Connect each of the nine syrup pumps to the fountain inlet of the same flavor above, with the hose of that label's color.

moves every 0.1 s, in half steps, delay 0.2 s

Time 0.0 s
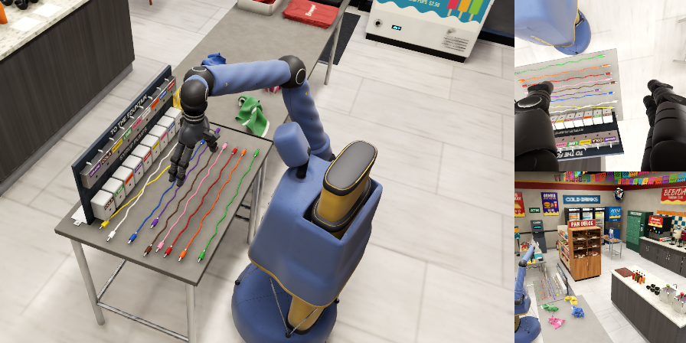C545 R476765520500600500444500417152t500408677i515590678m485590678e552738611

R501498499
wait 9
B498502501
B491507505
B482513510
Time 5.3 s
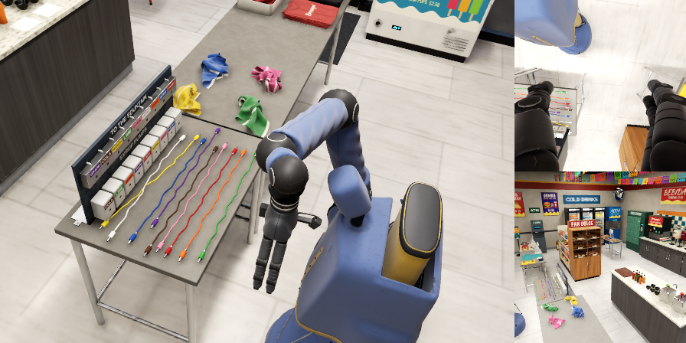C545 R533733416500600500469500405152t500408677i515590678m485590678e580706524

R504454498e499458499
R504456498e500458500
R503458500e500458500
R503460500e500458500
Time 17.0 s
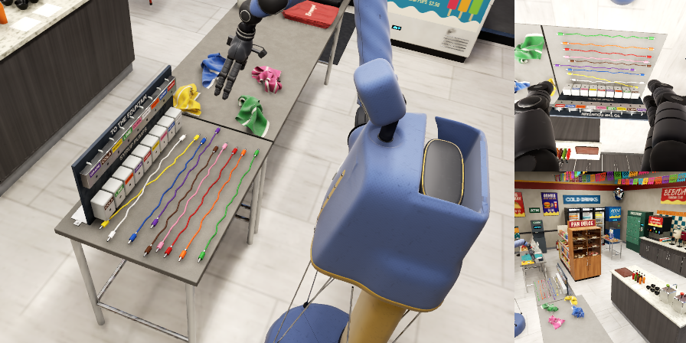C545 R501740600482598507465500406152t500408677i515590678m485590678e608648655

hold
R503496491
R503494491
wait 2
R501502496t500501500i500499500m500499500
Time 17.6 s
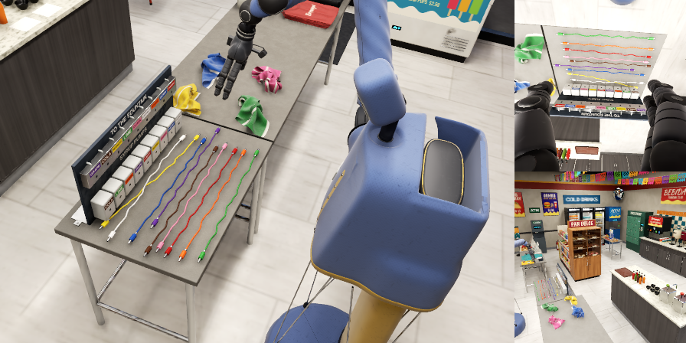C545 R502740599482598507465500406152t500408677i515590678m485590678e608648654

R491516489500494500500t500509500i500491500m500491500
R480534484500486500500t500512500i500488500m500488500
R471550478500480500500t500511499i500489499m500489499
R468558475500478500500t500508499i500490499m500490499
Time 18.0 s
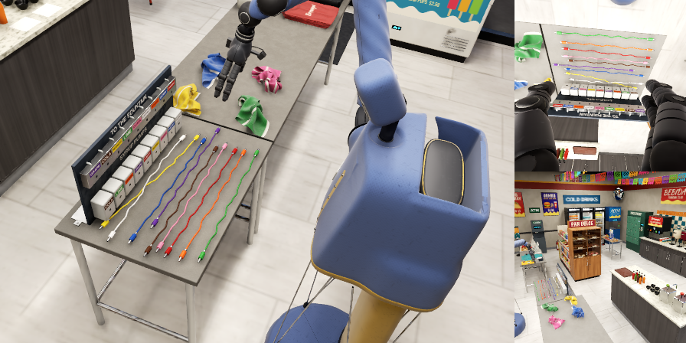C545 R499744598481598506469500405142t500417677i515581679m485581679e605649655

R468560475501478499500t500507500i500489500m500489500
R467560474499478499500t500506500i500488500m500488500e442536517
R467560474499476499500t500506500i500488500m500488500e439550527
R467560477500476500500t500507500i500488500m500488500
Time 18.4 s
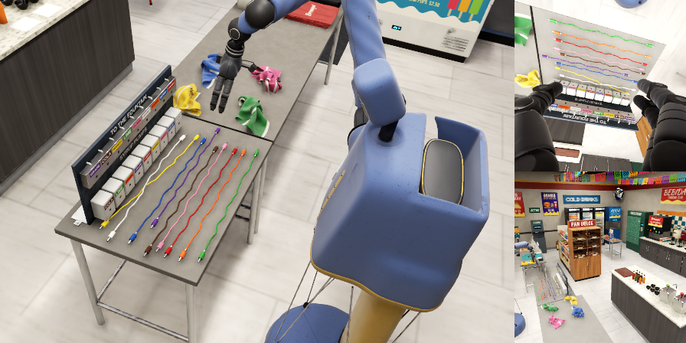C545 R492757593482598503485500401119t500427677i515568678m485568678e592653656

R467560477500478500500t500508500i500488500m500488500
R468558475500478500500t500509500i500488500m500488500
R468558473499478501500t500509500i500488497m500488497
R467560474499478501500t500509500i500488492m500488492e452528501
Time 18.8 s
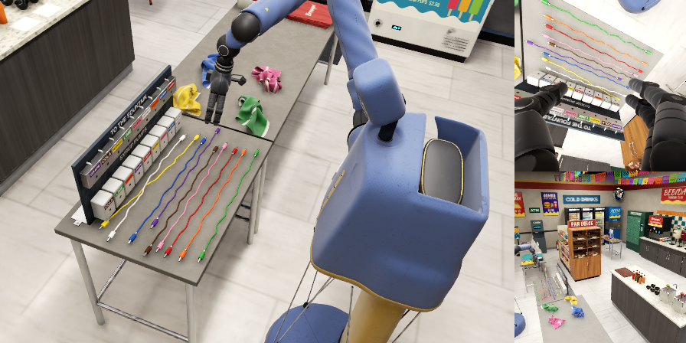C545 R484771588483599500503500400095t500436677i515553678m485553678e579661658

R467560477500476500500t500509500i500487486m500487486e450526497
R467558477500476500500t500509500i500488486m500488486e449528496
R467558474500478500500t500511495i500489490m500489490e447532494
R468560475500478500500t500512490i500490496m500490496e447532494
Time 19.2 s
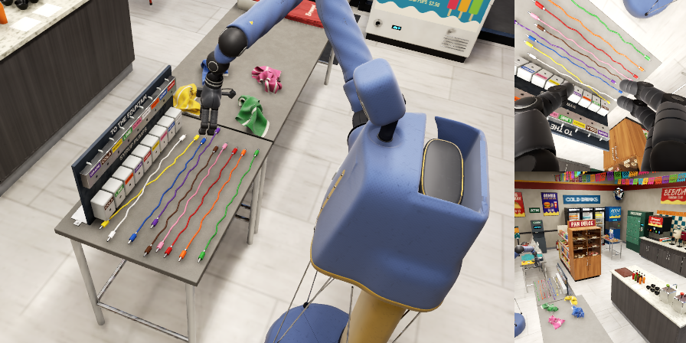C545 R477785583484599497520500402066t500447677i515535664m485535664e567665656

R468560475500478500500t500512486e446534493
R465558476500478500500t500513487i500494500m500494500e447534492
R465560476500478500500t500510492e447534489
R467560474500476500500t500507496e447536489
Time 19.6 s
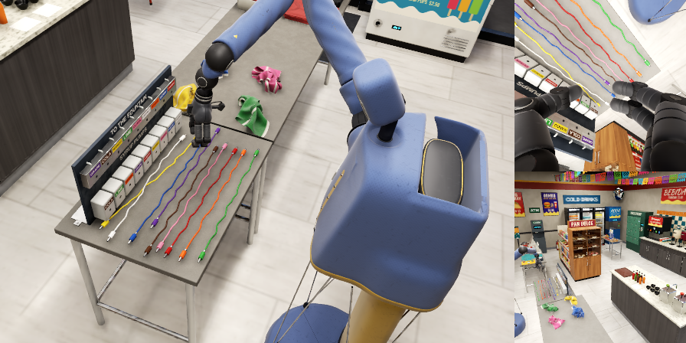C545 R469798578486599494536500407040t500464663i515526660m485526660e555671652

R468558475501476501500t500505499e449536487
R468560475501478501500t500505500e449536484
R467558477500478500500e450538483
R465560476500478500500t500505499i500497499m500497499e447558494
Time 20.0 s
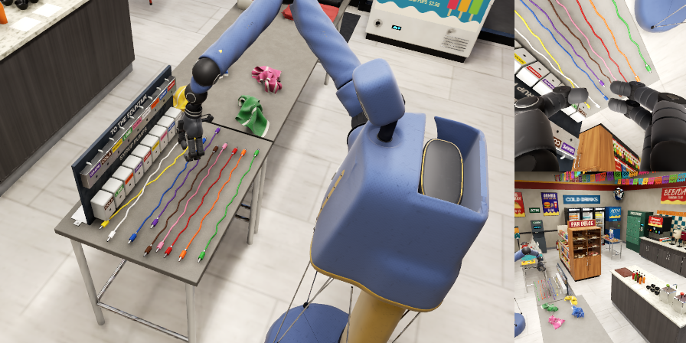C545 R462812573487599493552500415029t500472659i515524660m485524660e543678648

R465560476500478500500t500502500i500499500m500499500e448574503
R467560477500478500500t500502499i500497499m500497499
R465560476501478501500t500500501i500501500m500501500
R467558474501478501500
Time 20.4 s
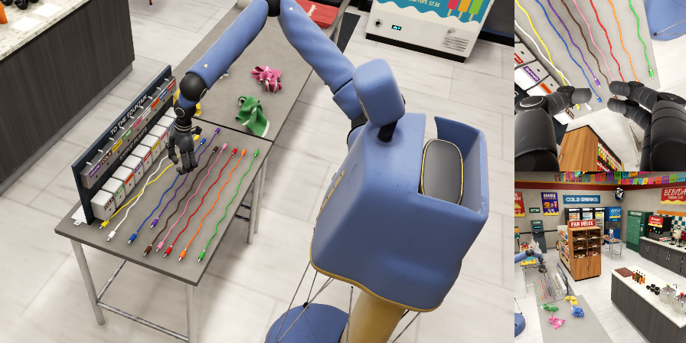C545 R454825569490599491566499424024t500476658i515522660m485522660e532690645

R467558474501478501500
R467558474500476500500e454538467
R468560475500476500500t500500499
R467560477501478501500e457562479
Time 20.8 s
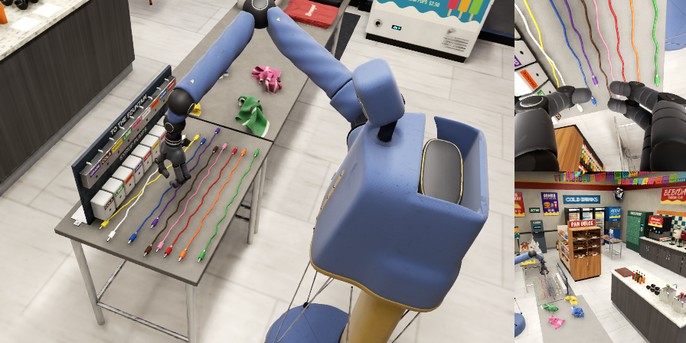C545 R446839563492599490578499437025t500476659i515523660m485523660e521698638

R465560476501478501500e459578486
R465560476501478501500
R467560474501478501500
R468556475501478501500
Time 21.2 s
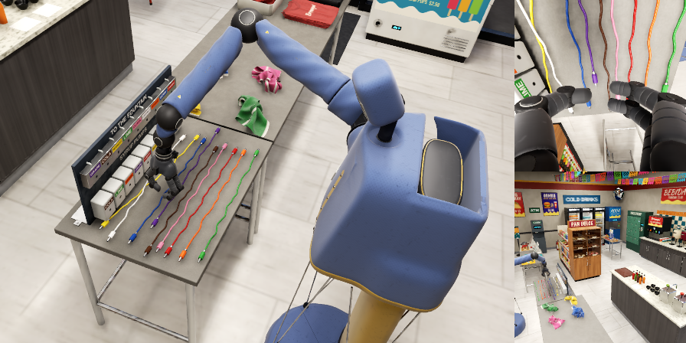C545 R439853559494599489587500451025t500476658i515523660m485523660e512710633

R473548480501482501500
R480538484500486500500
R488518489
hold
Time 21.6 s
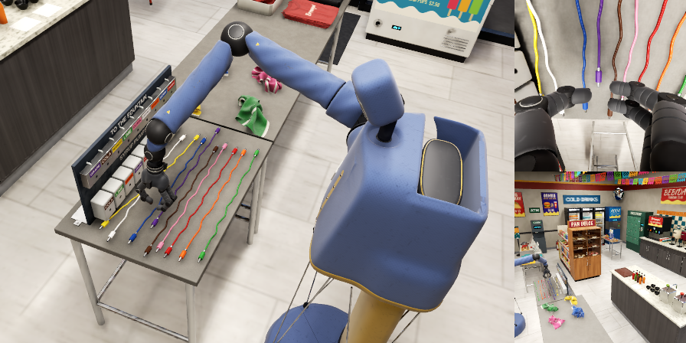C545 R432864555496599489593499464025t500476658i515523660m485523660e505718625

R501496499500500503500
hold
hold
R501522499503500500500e491532497
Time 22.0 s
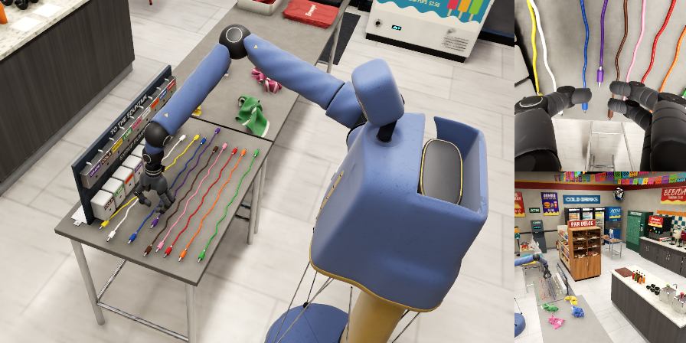C545 R432865554496599489594500465025t500476658i515523660m485523660e505719625

R501548501504500498500e487560499
R501572501506500497500e480570486
R501580501507500498500
R503574500
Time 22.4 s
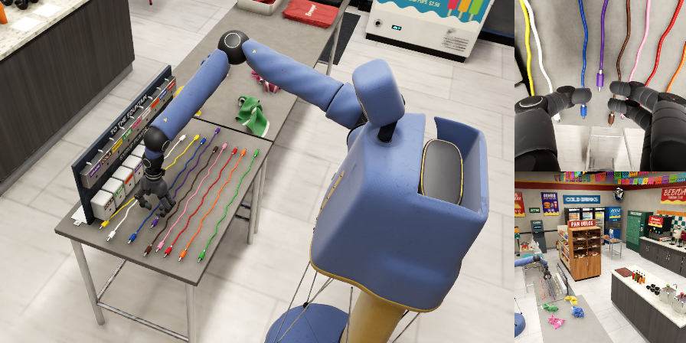C545 R432874555497600491594500465025t500476658i515523660m485523660e503728624

R503556500503500500500
R503538500
R503524497
R500510497
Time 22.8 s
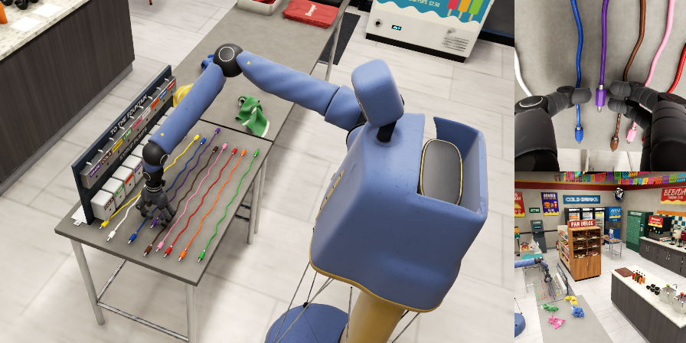C545 R432888555498600493594499465025t500476658i515523660m485523660e500737621

hold
Rt500500501
hold
Rt500504501i500496501m500496500
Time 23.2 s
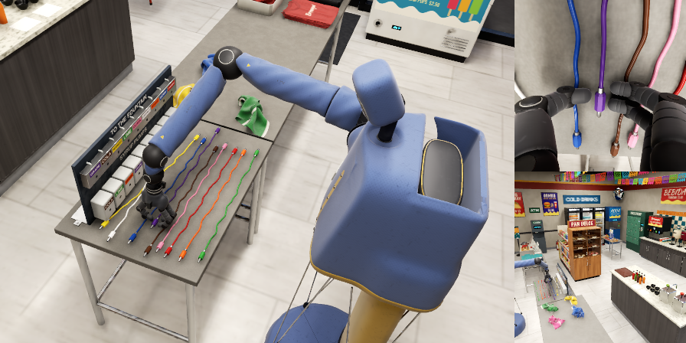C545 R432889556498600494594500465025t500476658i515524659m485523660e500738621

Rm500495500
Rt500505500m500495500
Ri500495500m500495500
R503504497t500504500i500495500m500495500
Ri500495500m500495500
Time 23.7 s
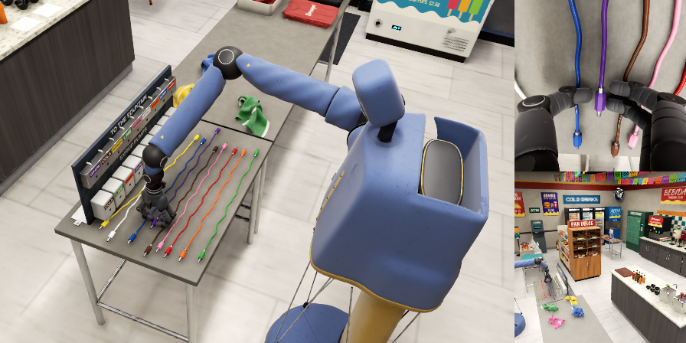C545 R432888555498600494594500465019t500479659i515522660m485518660e500738620

Rt500504497i500497498m500496498
Rt500514492i500489495m500489494
Rt500522486i500482491m500482489
Rt500522486i500482491m500480488
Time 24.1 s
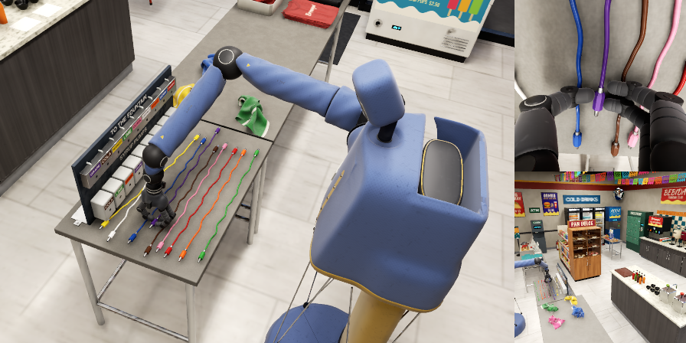C545 R432889555498600494594500465013t500481658i515519659m485515660e500738621

Rt500521486i500482491m500479488
Rt500521486
hold
hold
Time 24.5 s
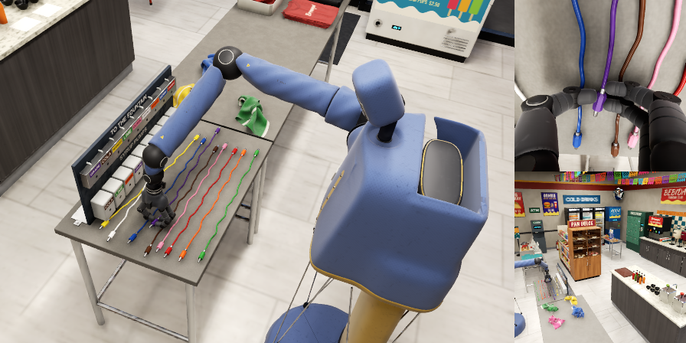C545 R432889555498600494594500465008t500484657i515516658m485515660e500738621

R503482500503500500500
R504458504504500498500
R510430510507504498500e506446500
R520412516508512497500
R539416526506528497500
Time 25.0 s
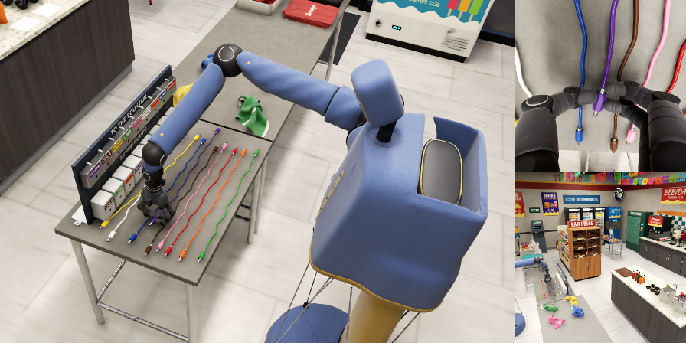C545 R433881557499600496593500464008t500484657i515515658m485515660e500731621

R555434538504546498500
R560456553501558499500
R550472558499566499500e546502568
R524488564497570500500
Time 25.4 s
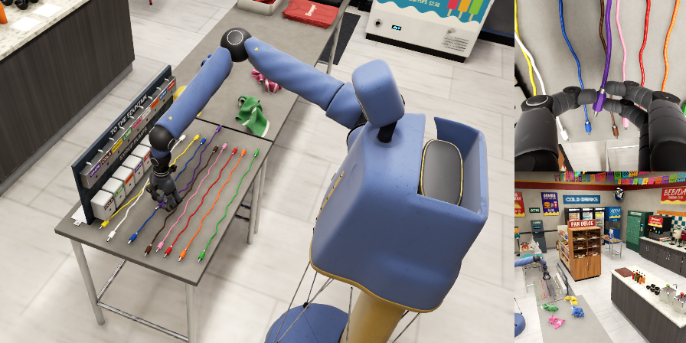C545 R443867565499600500578501437008t500484657i515515658m485515660e509723633

R498494567497568503500
R481500570497568506500
R471502574497568509500e532528544
R470504573500566508500e528528537
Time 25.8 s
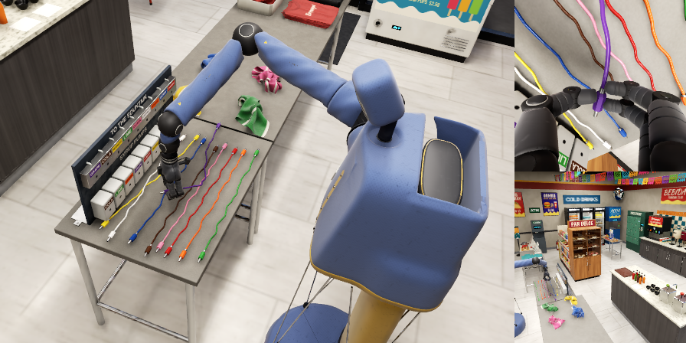C545 R444865580496600498536500407008t500484657i515515658m485515660e518727646

R468506572500562508500e521530528
R458516562502552507500e507532513
R446528554500538506500e491534495
R442538538500520503500
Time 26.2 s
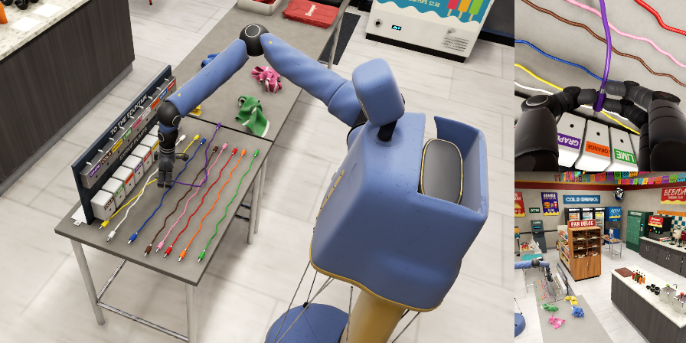C545 R436868596490600501491500400008t500484657i515515658m485515660e522732652

R440536529501508501500
R451524517
R465510511
R482500505
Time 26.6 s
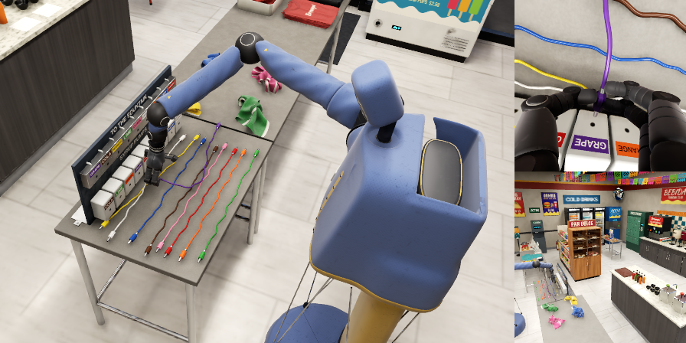C545 R423876603490600502481500402008t500484657i515515658m485515660e517739647

hold
hold
hold
R493496499500500497500
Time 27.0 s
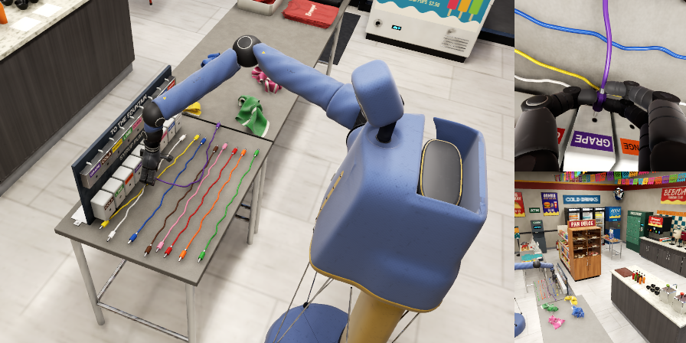C545 R421876604490599502482500402008t500484657i515515658m485515660e516740646

R487496502498498493500
R489496500
R493496502
R494496500
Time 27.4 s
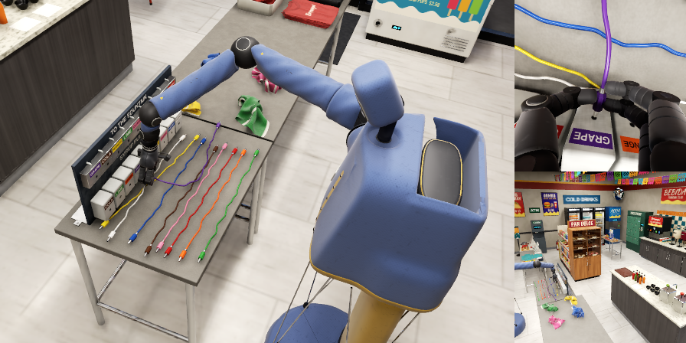C545 R419876605493600501483500402008t500484657i515515658m485515660e514740643

R494496500
hold
hold
hold
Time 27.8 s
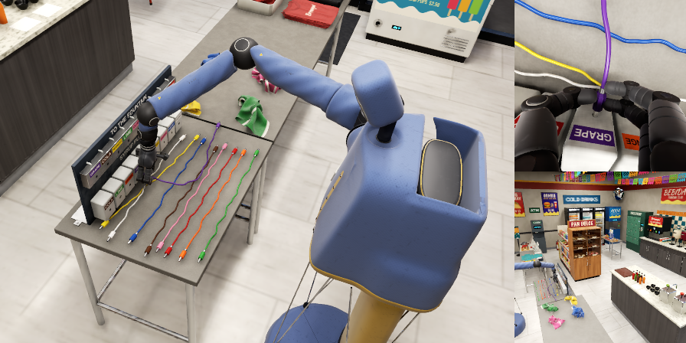C545 R417876605493600501483500402008t500484657i515515658m485515660e514740643

R499496499
R494496500
R493496502
R493494502
R494494500
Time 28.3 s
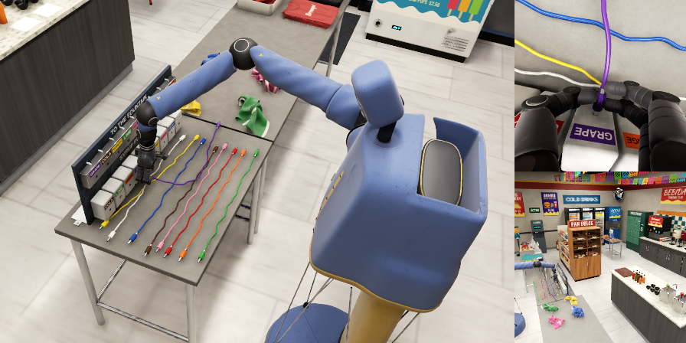C545 R417876606493600501483500402008t500484657i515515658m485515660e513741642

hold
hold
R490496502
R486496503500502503500
R482494505
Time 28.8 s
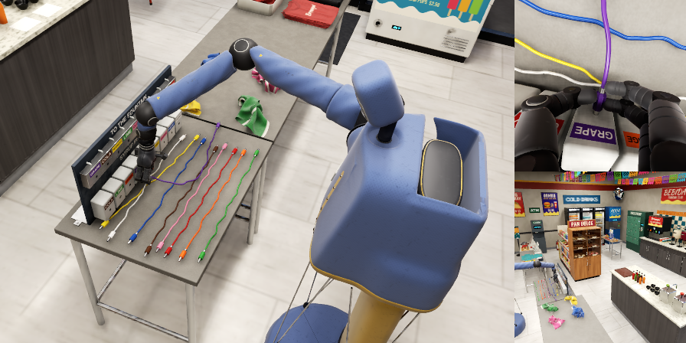C545 R416876606493600501483500402008t500484657i515515658m485515660e513741642

R485494505501500501500
R482492505502500504500e491498489
R478494506
hold
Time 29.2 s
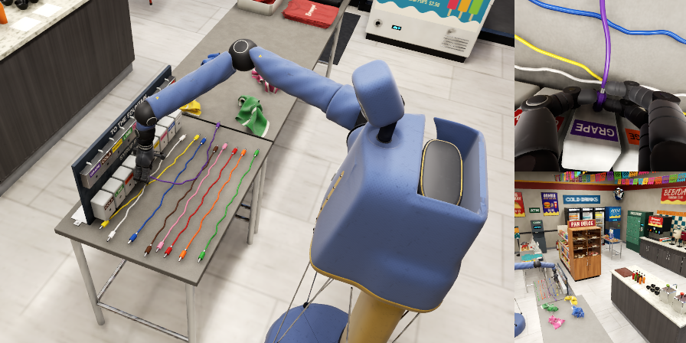C545 R415876606492600502482500402008t500484657i515516658m485515660e512741641

R485494505t500522485i500482490m500478487
hold
hold
R494494500t500520487i500484492m500480489
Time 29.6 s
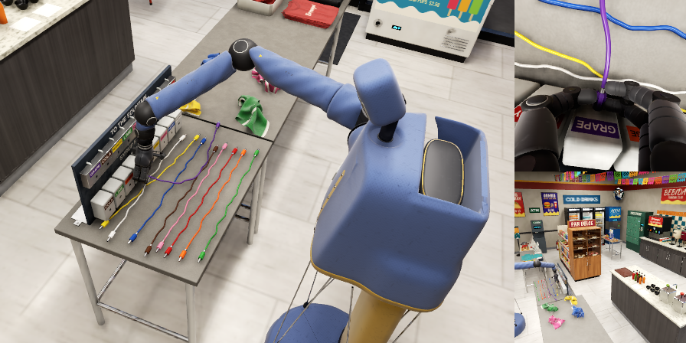C545 R413876607491600502482500402008t500484657i515516658m485515660e512741641

R501494499t500509494i500493497m500491495
R503494497t500497500i500503501m500503499
Rt500492502i500507502m500508500
Rt500492502i500508502m500508500
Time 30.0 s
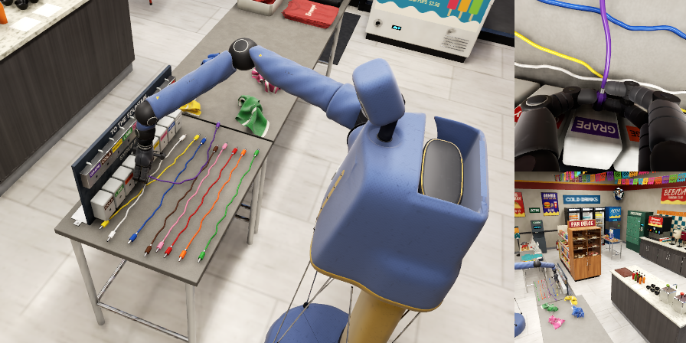C545 R413876607490600502482500402010t500483657i515516658m485516660e513740641

Rt500493502
R501496499t500498500i500502500m500502500
hold
Ri500499500
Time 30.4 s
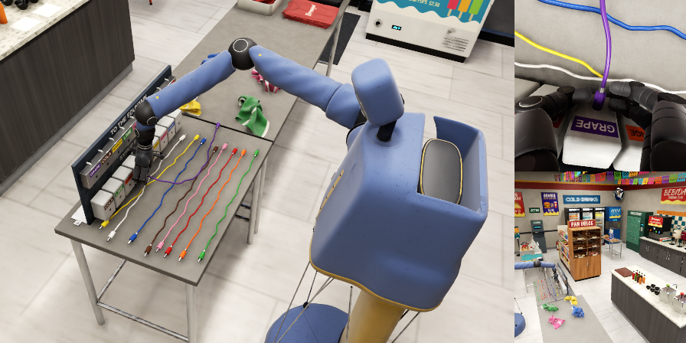C545 R413876607490600502482500402026t500475659i515523660m485523660e513740642

Rt500501500
hold
hold
R501496499
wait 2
R511478494500500494500t500499500i500501500
R522458488498498490500
R532446475498496487500
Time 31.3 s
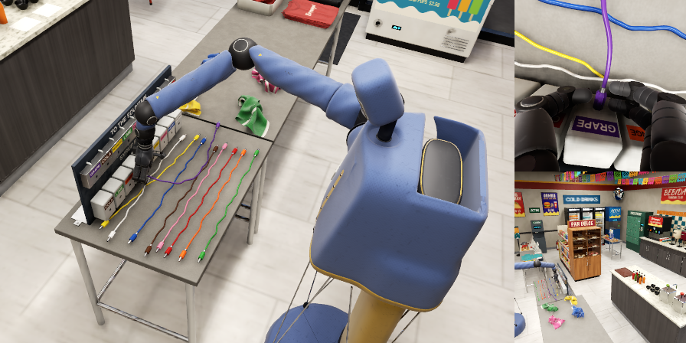C545 R414875607492600501482500402024t500476659i515523660m485523660e513739641

R540448458498492487500
R546462431500482492500
R554480408501472496500e490476482
R559492394501464499500
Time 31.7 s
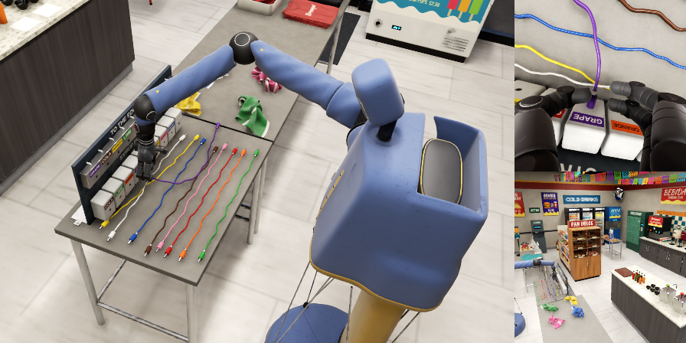C545 R422865598499600500489500401025t500475659i515523660m485523660e513733641

R558494389499456501500
R558498389499450501500
R556498391499448504500e485490478
R556498388499446504500e482486472
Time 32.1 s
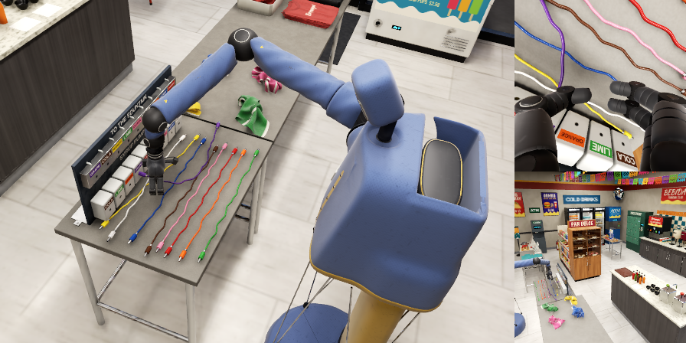C545 R435864576498600500521501402025t500475659i515523660m485523660e511728638

R556498391497446503500e482488472
R556498391496446502500e479492467
R556498391494446503500
R556500391494446503500
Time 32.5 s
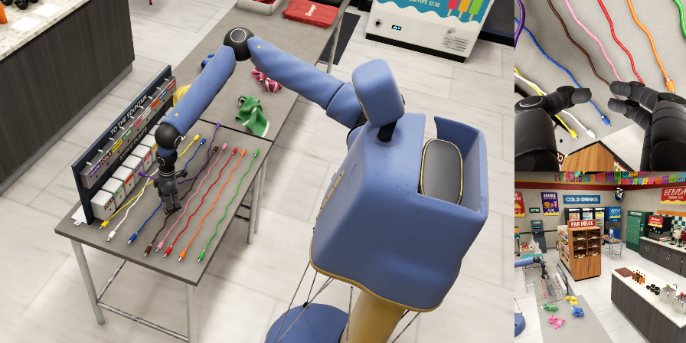C545 R447864552495600497558501418025t500475659i515523660m485523660e507724631

R555500392496446502500
R552498398496450502500e475496454
R548498405496454502500e476498455
R536498430496464502500e484500468
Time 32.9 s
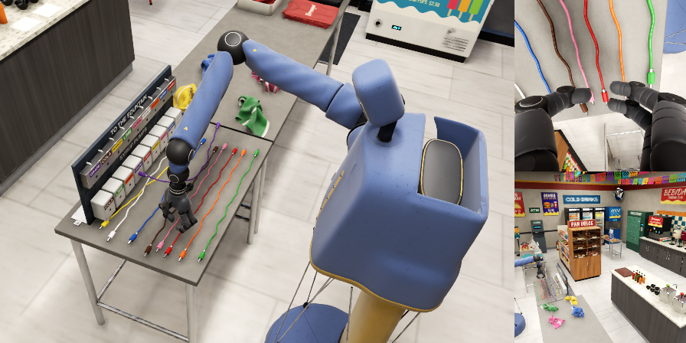C545 R459864529495600492585500447025t500475659i515523660m485523660e502723621

R524498451497476500500
R512498478497490500500
R505498491
R501498499500500500500
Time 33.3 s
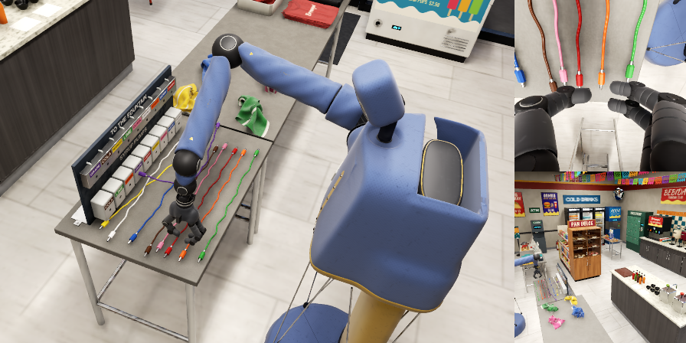C545 R464864518496599489593500464025t500475659i515523660m485523660e499723615

hold
R500502497
R500522497501500499500
R501546499504500498500
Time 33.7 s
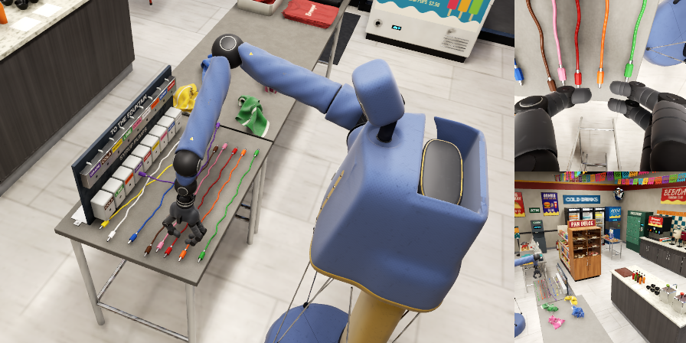C545 R464865518496599489594500465025t500475659i515523660m485523660e499723615

R501570499506500497500
R500580497507500498500e479556472
R500574497e484550476
R500558497e490540485
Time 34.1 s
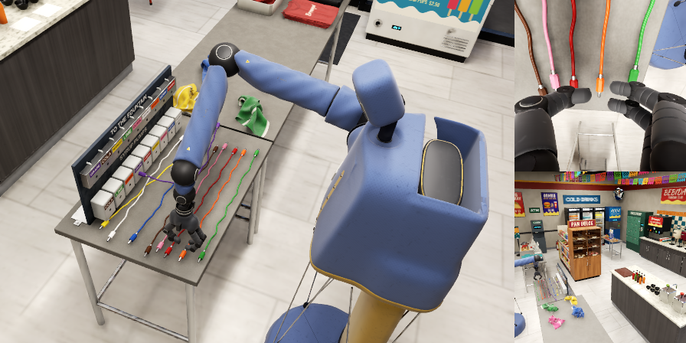C545 R464878518498600493594499465025t500475659i515523660m485523660e495733610

R504540498
R503524497
R501512499
hold
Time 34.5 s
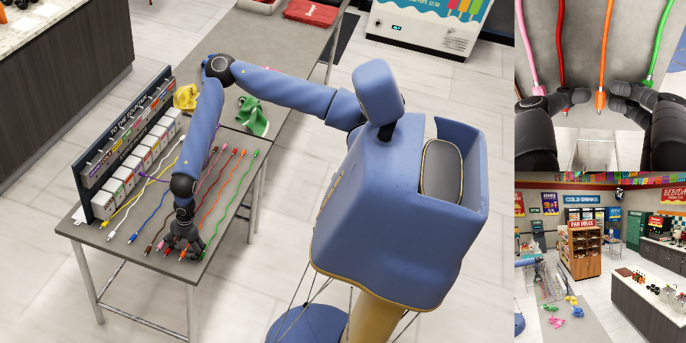C545 R464888518497600493594500465025t500475659i515523660m485523660e494739608

hold
Ri500501502
Rt500504500i500497502m500496500
Rt500505500m500495500
Ri500496501m500495500
